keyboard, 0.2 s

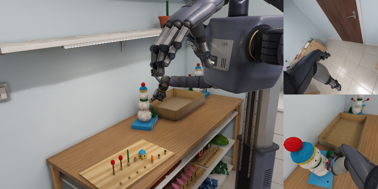R 49 540 1540, -62 78 11, 43 22 87, 3, tips 16 33 124, 16 59 125, 7 44 70, -10 41 62, -21 40 56. L 79 91 463, 0 100 0, 95 0 32, 96, tips 15 12 123, 21 -106 124, 4 -106 125, -13 -107 122, -28 -104 102. Camera 1489, -1 30 95, 100 5 0

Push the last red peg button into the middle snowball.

R> x3 thumb 1 5 -1 index 1 -5 -1 middle 0 0 -1 little 0 -1 0
